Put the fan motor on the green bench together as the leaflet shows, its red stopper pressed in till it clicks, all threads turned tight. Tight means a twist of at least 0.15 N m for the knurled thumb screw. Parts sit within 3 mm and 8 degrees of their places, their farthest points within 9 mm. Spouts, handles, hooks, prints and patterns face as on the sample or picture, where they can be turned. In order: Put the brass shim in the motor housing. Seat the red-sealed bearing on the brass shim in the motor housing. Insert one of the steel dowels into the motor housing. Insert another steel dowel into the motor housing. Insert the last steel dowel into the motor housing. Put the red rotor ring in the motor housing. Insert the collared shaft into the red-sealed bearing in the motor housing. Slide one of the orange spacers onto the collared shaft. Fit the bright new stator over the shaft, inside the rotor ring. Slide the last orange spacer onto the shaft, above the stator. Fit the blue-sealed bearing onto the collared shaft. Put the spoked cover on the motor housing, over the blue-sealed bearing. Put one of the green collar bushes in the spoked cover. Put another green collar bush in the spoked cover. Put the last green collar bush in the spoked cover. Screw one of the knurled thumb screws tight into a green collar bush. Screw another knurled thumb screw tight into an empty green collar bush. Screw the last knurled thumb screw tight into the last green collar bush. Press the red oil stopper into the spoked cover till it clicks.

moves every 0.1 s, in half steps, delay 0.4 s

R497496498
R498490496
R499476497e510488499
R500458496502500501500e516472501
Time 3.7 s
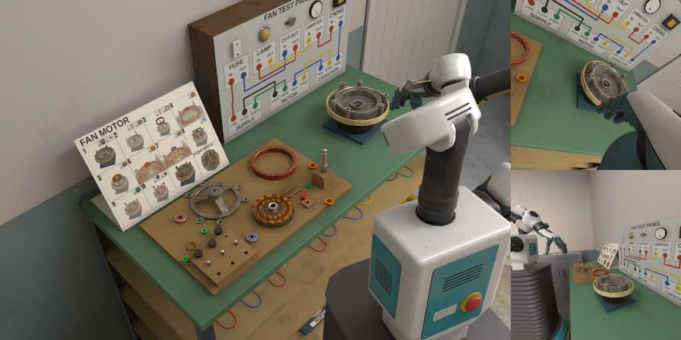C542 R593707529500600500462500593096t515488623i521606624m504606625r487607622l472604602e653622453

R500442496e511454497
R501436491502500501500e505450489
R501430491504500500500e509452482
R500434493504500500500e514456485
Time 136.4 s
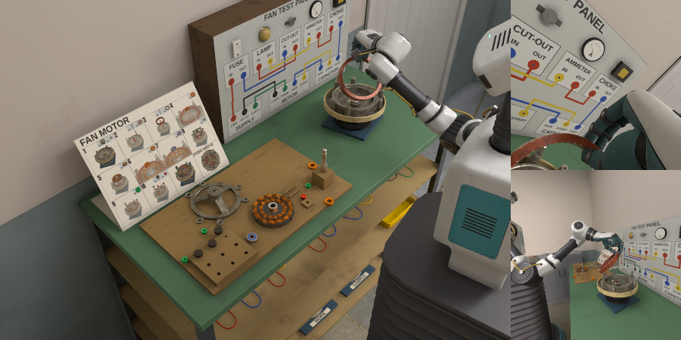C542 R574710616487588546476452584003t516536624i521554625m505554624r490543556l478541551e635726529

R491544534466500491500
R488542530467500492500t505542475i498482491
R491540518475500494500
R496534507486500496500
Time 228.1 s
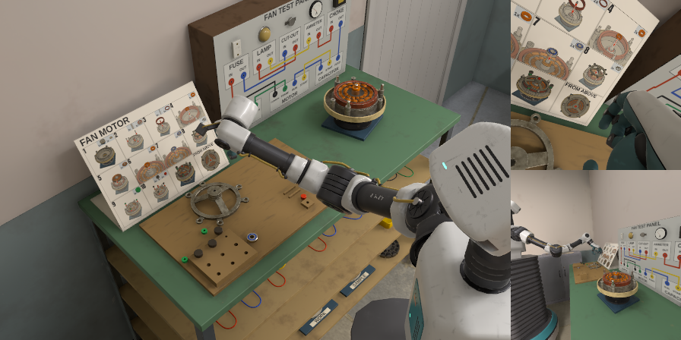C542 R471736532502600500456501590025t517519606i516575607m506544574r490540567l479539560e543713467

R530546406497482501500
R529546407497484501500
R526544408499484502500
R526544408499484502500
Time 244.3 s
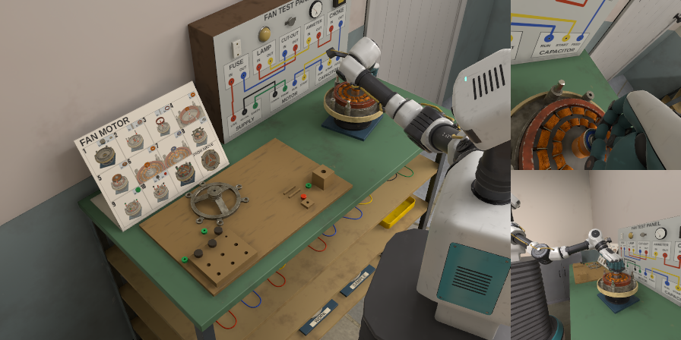C542 R576737613499600503529497596000t518541600i520555601m506544571r490541563l478539557e604709517

R496494495
R497488498t500493505
R497482498i499504503
R499474494t500495502i499503501m500500501r500500501
R495466490500498500500t500495501i499504501m500500502l500500501
R475472473500488500500t499485501i498516500r500500502
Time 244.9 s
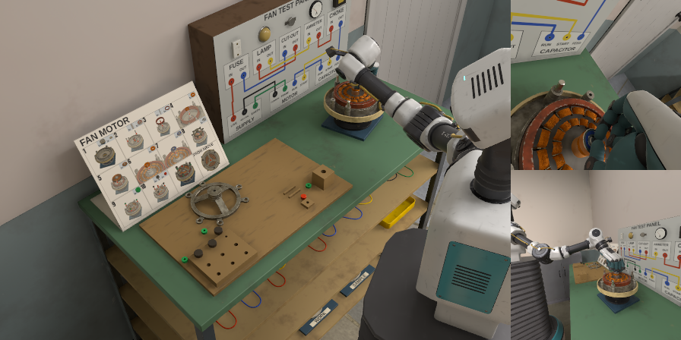C542 R576737613499600501529499596000t518540603i519556604m506543572r490541564l479539558e604708517

R448486451500478500500t497482503i497518502l500500501
R427502436500470500500t498486502
R415510429500466500500i499506501
R411514427500466500500
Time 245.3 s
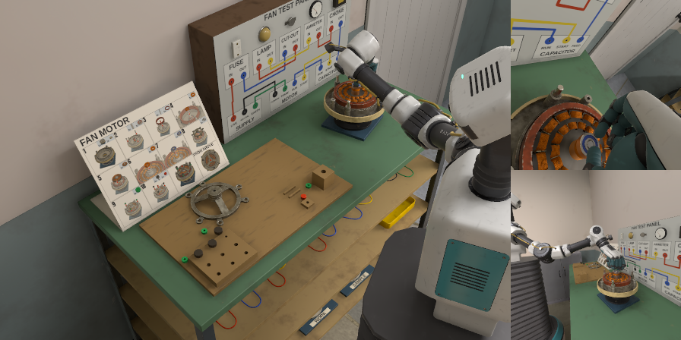C542 R575734613500600500529500596003t518534606i518561607m507544573r490541565l479539558e603707518

R410516426500464500500
R411516427500464500500
R412514429500464500500
R413516428497464501500
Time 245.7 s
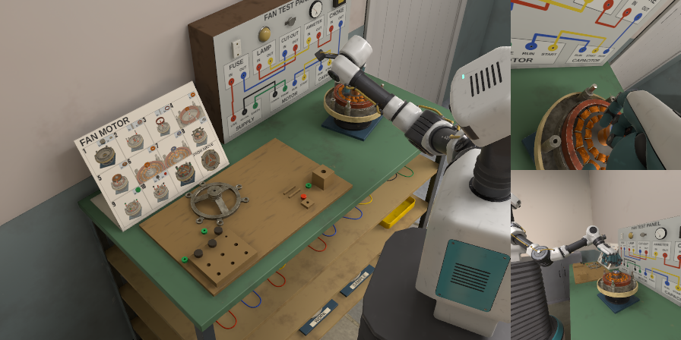C542 R562733602500600500510500599031t516515609i516579609m506544574r490541566l479539559e606712515

R413516428499466502500
R413514428500466500500
R411514427500464500500
R410514428500464500500
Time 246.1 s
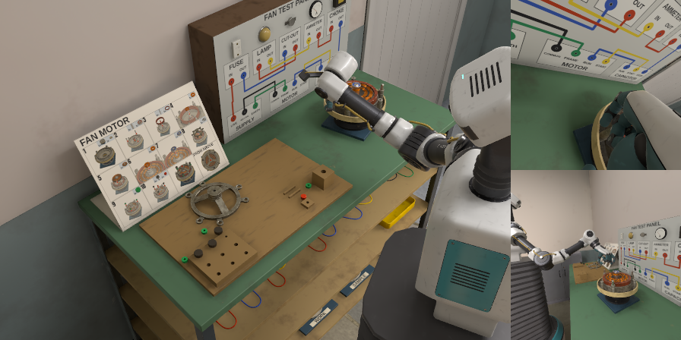C542 R544736587500600501485499599032t516515609i515580609m506544574r490541566l479539559e600720509

R413516428499466502500
R413514428499466502500
R413514428500464500500
R413516428500464500500
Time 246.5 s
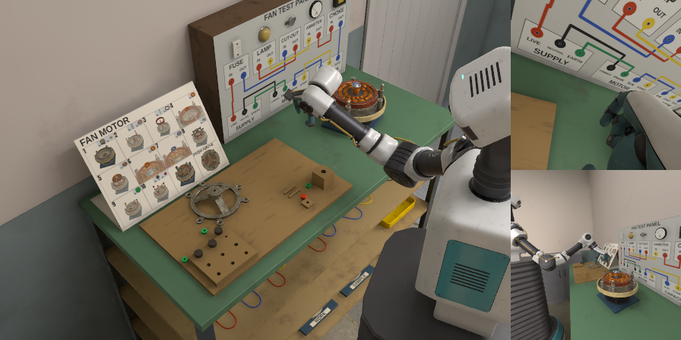C542 R526740572500600500461500592032t516515609i515580609m506544574r490541566l479539559e590727501

R411516427500464500500
R413514428500466500500
R411514427502466501500
R413516428499464502500
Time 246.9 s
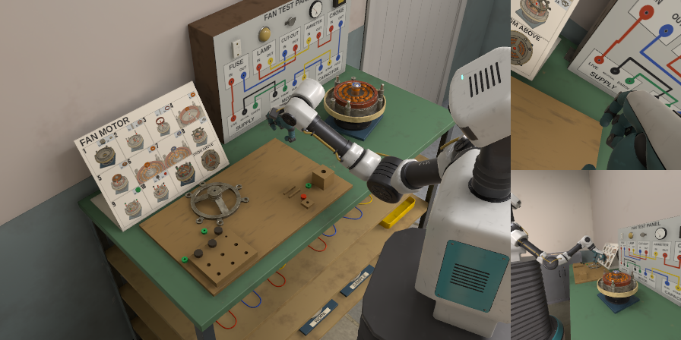C542 R508744558500600500440500580032t516515609i515580609m506544574r490541566l479539559e577731492

R411514427499464502500
R413514428500464500500
R413514428502466501500
R419514434501468503500
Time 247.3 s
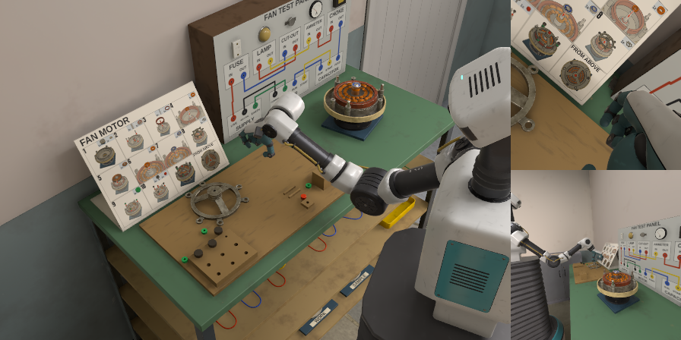C542 R490748543501600500422500563032t516515609i515580609m506544574r490541566l479539559e565730482

R429512440499472502500
R448508454500478500500
R467502470500486500500
R485498486
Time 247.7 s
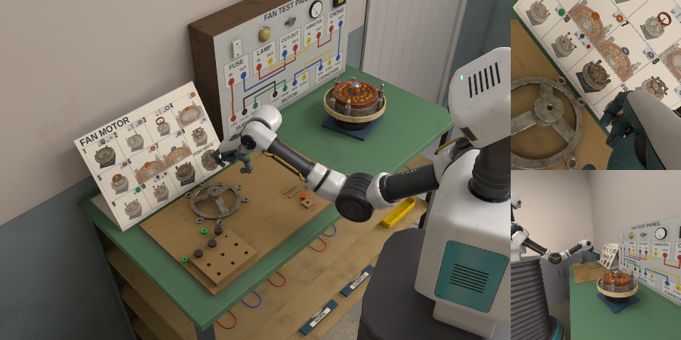C542 R474751530501600500410501543032t516515609i515580609m506544574r490541566l479539559e554726473

hold
hold
hold
hold
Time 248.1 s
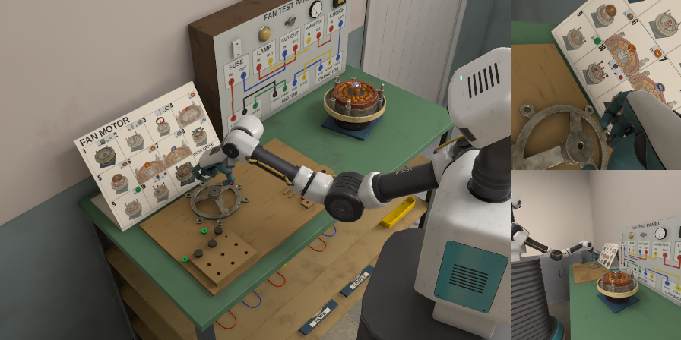C542 R460754519500600500403500526032t516515609i515580609m506544574r490541566l479539559e547721470

R503498499
hold
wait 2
R502506497
R503518495502498501500
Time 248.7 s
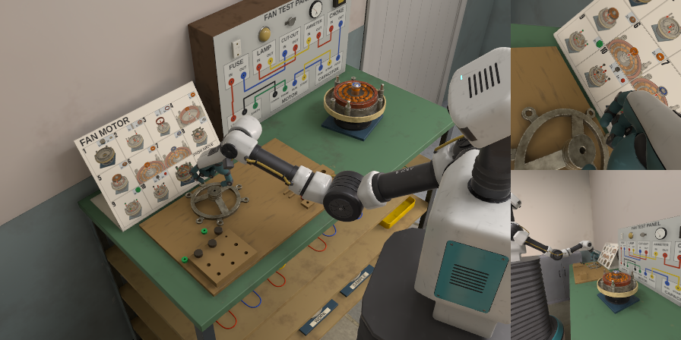C542 R460754519500600500403500525032t516515609i515580609m506544574r490541566l479539559e547721470

R503528495
R503530495
R502526497
R502520497
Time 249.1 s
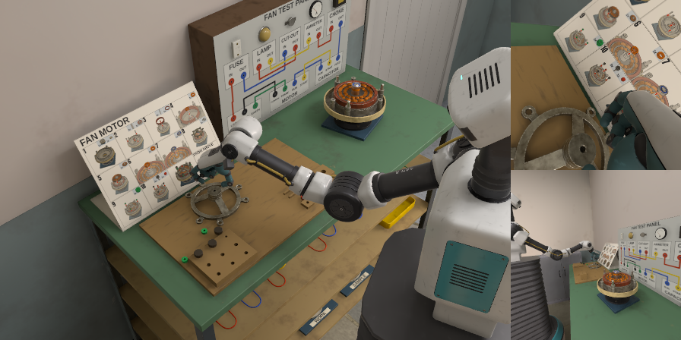C542 R460755519500600500403500525032t516515609i515580609m506544574r490541566l479539559e547721470

hold
R502500497
hold
Rt501504498i501495499
